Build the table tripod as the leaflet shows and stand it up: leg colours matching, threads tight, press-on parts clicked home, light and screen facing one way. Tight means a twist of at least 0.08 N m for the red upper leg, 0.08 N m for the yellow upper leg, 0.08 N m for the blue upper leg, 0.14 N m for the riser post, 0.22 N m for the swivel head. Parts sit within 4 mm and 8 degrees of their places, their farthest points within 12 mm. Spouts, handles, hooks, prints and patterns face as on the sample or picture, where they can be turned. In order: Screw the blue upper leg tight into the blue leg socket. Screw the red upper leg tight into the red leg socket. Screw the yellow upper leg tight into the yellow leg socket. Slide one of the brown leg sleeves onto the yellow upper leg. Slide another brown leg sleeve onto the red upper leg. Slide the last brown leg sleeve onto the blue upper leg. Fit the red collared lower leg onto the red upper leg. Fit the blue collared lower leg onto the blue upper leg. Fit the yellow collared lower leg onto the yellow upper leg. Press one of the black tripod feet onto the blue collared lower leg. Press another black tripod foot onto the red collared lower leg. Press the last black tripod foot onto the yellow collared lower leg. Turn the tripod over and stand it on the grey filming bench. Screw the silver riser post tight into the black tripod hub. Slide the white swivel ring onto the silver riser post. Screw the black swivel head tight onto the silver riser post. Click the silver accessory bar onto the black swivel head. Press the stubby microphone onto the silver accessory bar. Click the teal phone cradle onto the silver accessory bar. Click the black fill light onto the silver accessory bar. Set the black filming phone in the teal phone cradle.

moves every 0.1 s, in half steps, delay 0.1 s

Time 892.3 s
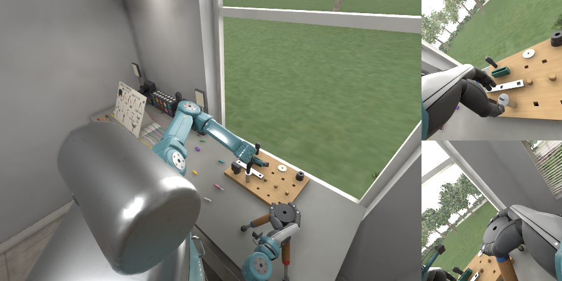C541 R553658341508508599600503492035t516521623i524574624m506568624e514660225 L536682409500600500474500403046t515484624i524423626m507422625e469610419

L500542500
L500552503
L500554500
L500548500
L500538500t500497500i500503500m500503500
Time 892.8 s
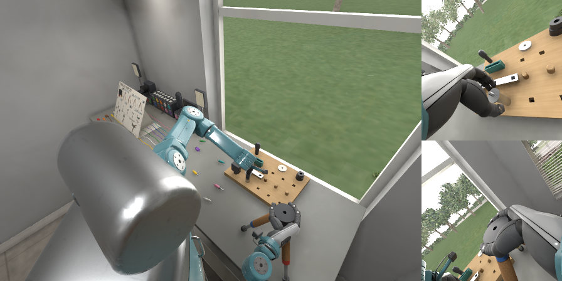C541 R553658341508508599600503492035t516521623i524574624m506568624e514660225 L536692409499600500474499403046t515484624i524423626m507422625e471616418

L500524500t500495500i500505500m500505500
L500512500i500506500m500505500
L500504500t500496500i500506500m500505500
Lt500496500i500506500m500505500
Lt500496500i500506500m500505500
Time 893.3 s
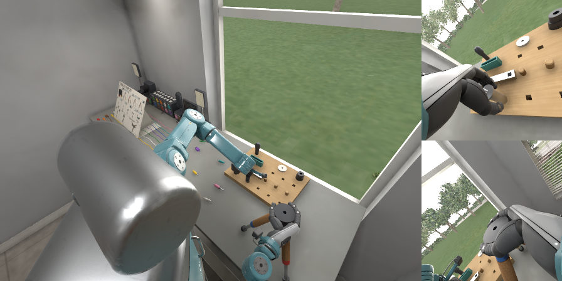C541 R553658341508508599600503492035t516521623i524574624m506568624e514660225 L536698409500600500474500403034t515479624i524430626m507429625e472619418

Lt500496500i500506500m500505500
Lt500496500i500506500m500505500
Lt500496500i500506500m500505500
Lt500496500i500506500m500505500
Rt499518497i499489499m500491496 Lt500495500i500506500m500505500
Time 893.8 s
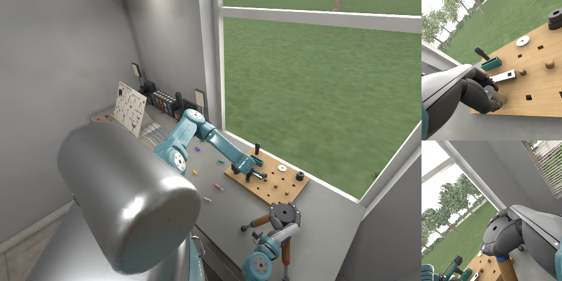C541 R553658341508508599600503492035t516521623i524574624m506568624e514660225 L536698409500600500474500403020t515473624i524439626m507437625e472619418

Lt500499500i500502500m500501500
Lt501489497i499506498m499505498
L500498500t502478492i498511495m499509495
L500494500t503471489i497515494m499513494
L500482500i497514494m499513494
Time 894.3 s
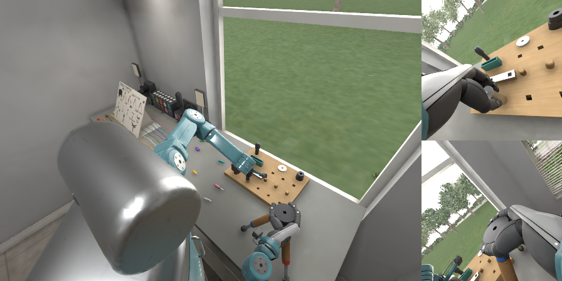C541 R553658341508508599600503491035t515521623i524574624m507568624e514660225 L536698409500600500474500403016t516471624i524441626m506439625e472619418

L500472500i497515494m499514494
L500466500
L503464500
L501470501
L500480500
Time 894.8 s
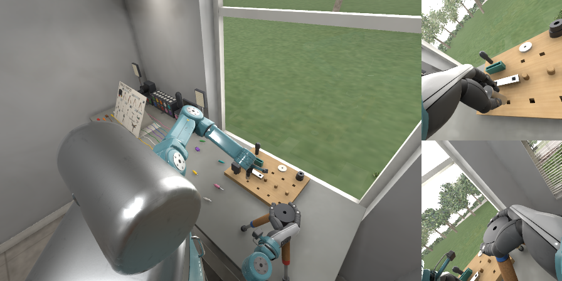C541 R553658341508508599600503491035t515521623i524574624m507568624e514660225 L536690409500600500474500403014t516470624i525442625m505439625e471615418

L500490500
hold
hold
hold
hold
hold
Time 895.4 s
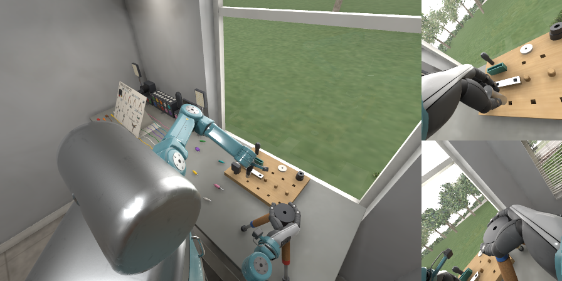C541 R553658341508508599600503491035t515521623i524574624m507568624e514660225 L536688409500600500474500403014t516469624i525442625m505439625e471614419

hold
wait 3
L500486497
L502470493
L504450487t502474490i496515494m501515493
L505432479
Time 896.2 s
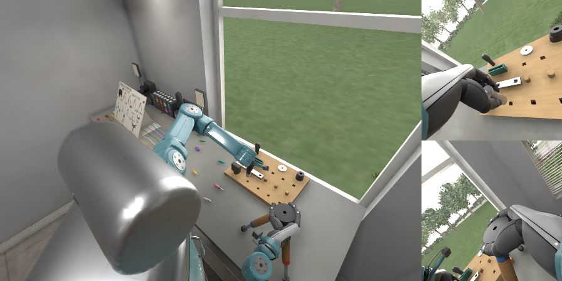C541 R553658341508508599600503491035t515521623i524574624m507568624e514660225 L536685408500600500475500403013t516469624i525443625m505439625e470613419

L506412472
L509404466
L509408463501498501500
L509418463e530512496
L507436470e533506493
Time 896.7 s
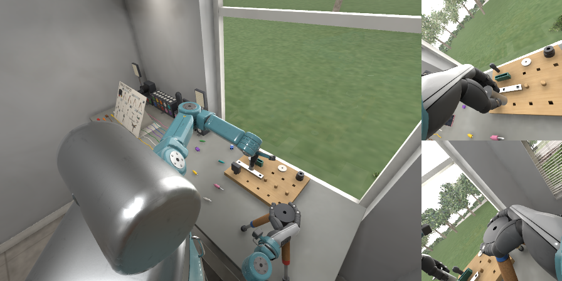C541 R553658341508508599600503491035t515521623i524574624m507568624e514660225 L538663400500600500475500403013t515470624i525445625m507438626e473611419

L506454477e528494495
L504468482499500501500e520484497
L504470487e517472497
L503474489e514466497
Re497500500 L504472487500498500500e514464497
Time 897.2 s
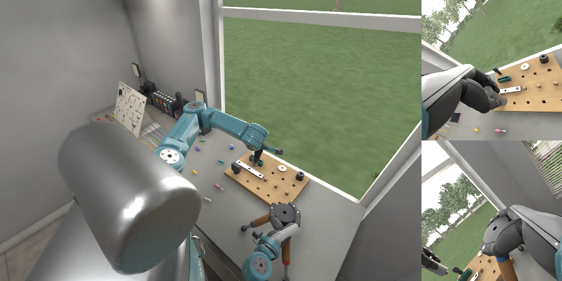C541 R553658341508508599600503491035t515521623i524574624m507568624e514660225 L539650394499600500475500403013t515470624i525445625m508438626e479609418

Re497502500 L506470483t503472489i496511495e517460495
Re500502500 L506466480e518456493
Rt500518497 L506460475e521452488
L510448462e530438482
L512438449e540426472
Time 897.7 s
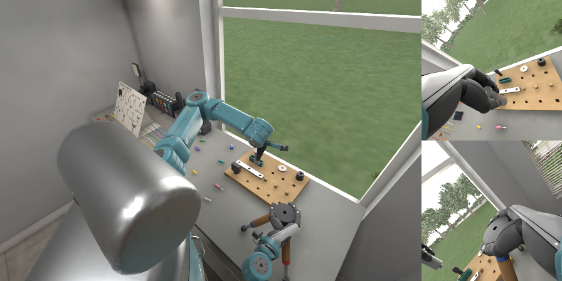C541 R553658341508508599600503491035t515521623i524574624m507568624e513660225 L540642389499600500476500403013t515470624i524445625m508438626e484598416

L515432435501498501500e547414460
L518432424e550404446
L520440414500498500500e548400431
L521452407500498500500t504473489m498516492e546406421
L523470403e548420412
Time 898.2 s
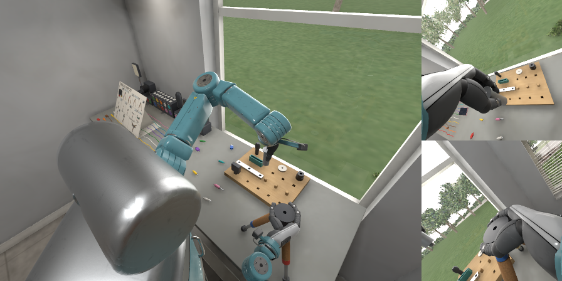C541 R553658341508508599600503492035t516521623i524574624m507568624e514660225 L545625371498600501478500403013t515470624i524445625m507438626e496574403

L524490401499498501500e551440409
L523512403e555466413
L521530410500498500500e556486420
L518542424
L515544438
